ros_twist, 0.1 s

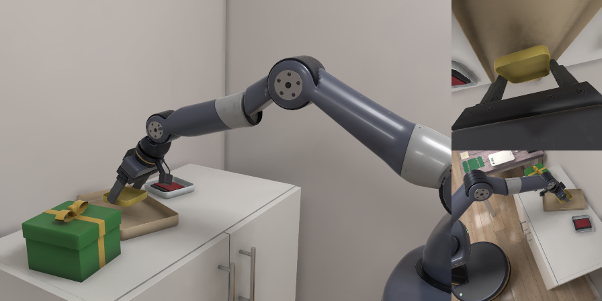R 834 60 64, 57 4 -82, -8 100 0, 84. Camera -10 902 494, 52 -81 -26, -84 -55 1

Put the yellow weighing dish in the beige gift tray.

twist: {linear: {x: 0.000, y: -0.001, z: -0.061}, angular: {x: 0.00, y: 0.00, z: 0.00}}
gripper: {position: 0.079}
